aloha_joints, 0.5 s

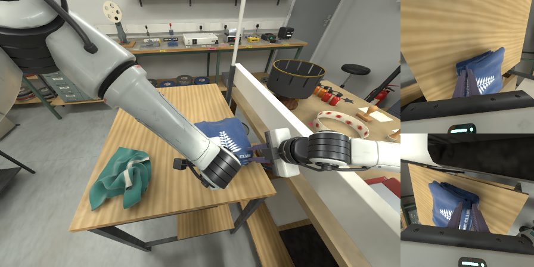R joints 91 66 -108 131 -131 52 -23, 469 -195 885, 55 24 -80, -80 -14 -59, 28. L joints 119 -9 -126 113 -114 61 49, 442 -41 886, 60 -3 -80, 79 15 59, 6. Torso joints 343. Base. Head 0 45. Camera 151 0 1314, 71 0 -71, 0 -100 0
[2.069, -0.152, -2.200, 1.966, -1.996, 1.066, 0.855, 0.05, 1.588, 1.154, -1.883, 2.289, -2.295, 0.911, -0.404, 0.22, 0.343, 0.000, 0.000, 0.000, 0.001, 0.787]

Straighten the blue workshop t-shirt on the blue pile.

[2.087, -0.105, -2.160, 1.972, -1.909, 1.035, 0.776, 0.23, 1.640, 1.153, -1.869, 2.284, -2.145, 0.958, -0.475, 0.22, 0.343, 0.000, 0.000, 0.000, 0.000, 0.786]
